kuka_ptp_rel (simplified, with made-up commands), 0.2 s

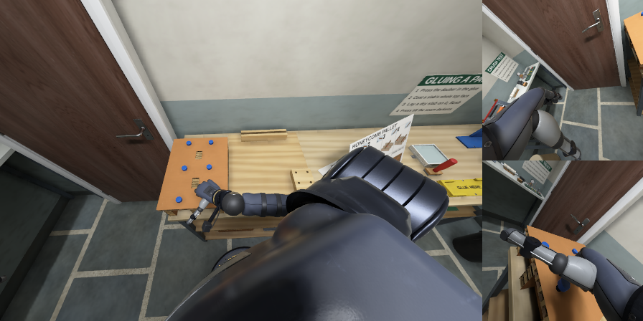R joints -4 29 -46 118 -21 -52 48, 409 -76 114, 29 8 -95, 92 26 30, 8, tips 123 19 41, 20 42 64, 6 41 64, -10 38 59, -21 38 54. L joints 41 108 -67 131 54 -33 49, 379 419 300, 0 0 -100, -100 0 0, 96, tips 15 12 123, 21 -106 124, 4 -106 125, -13 -107 122, -28 -104 102. Torso joints 916. Base. Head -38 55. Camera 106 -45 766, 45 -35 -82, -61 -79 0

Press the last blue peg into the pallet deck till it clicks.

R: PTP_REL {A1 -1.52, A2 0.89, A3 0.55, A4 -1.53, A5 -1.36, A6 2.90, A7 1.56}
R: GRIP(7.3)
L: PTP_REL {A1 0.08, A2 -0.03, A3 -0.03, A4 0.20, A5 -0.27, A6 -0.19, A7 0.28}
